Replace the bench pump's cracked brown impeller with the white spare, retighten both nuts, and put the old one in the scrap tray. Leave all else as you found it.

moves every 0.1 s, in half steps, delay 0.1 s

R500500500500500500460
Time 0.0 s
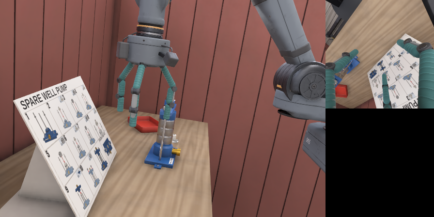C513 R490546420500600500485500401128e545450418

R502492501500498500460
R503480504500492500460
R507464508500486500460
R514446512500478500460
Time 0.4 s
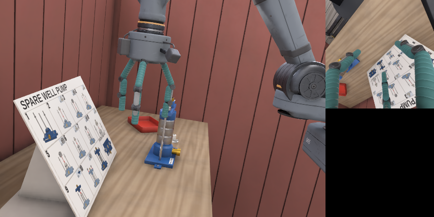C513 R491542420500600500491500400108e547449419

R520436519500472500460
R527436527500470500460
R534454535501470498460
R542480541499472497465
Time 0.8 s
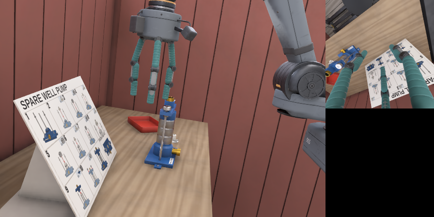C513 R498529427499600500516500401067e555445422

R536504534499480497500
R523516521501488498500
R509514509
hold
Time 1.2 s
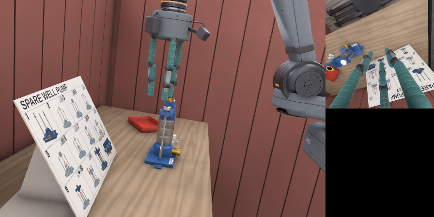C513 R502531431500600500524500403046e559444425

R502502501
hold
R500500500
B500497500
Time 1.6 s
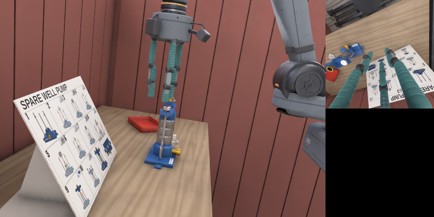C513 R502531431500600500524500403046e559444425

B500488500
B500477500
B500466500
B500456500
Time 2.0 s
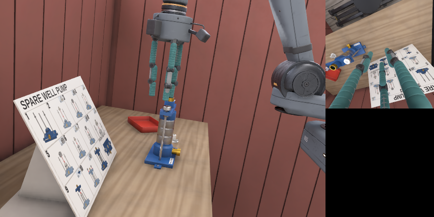C513 R503531440500600501524501403046e561444434

B500448501
B500442501
B500438500
B500435500
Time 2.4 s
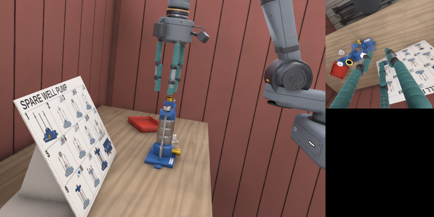C513 R507531465500600501524501403046e564444459

B500435501
B500438501
B500442500
B500449500
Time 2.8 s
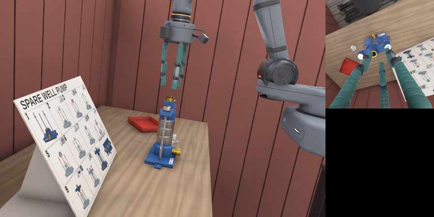C513 R511531493500600500524500403046e568444486

B500457500
B500466500
B500476500
B500488500
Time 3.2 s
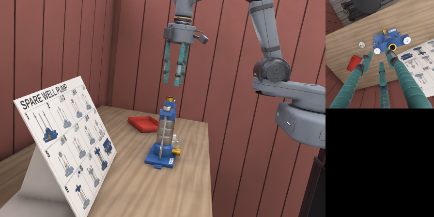C513 R513531509500600500524500403046e570444502

R500500496500500500500
hold
hold
hold
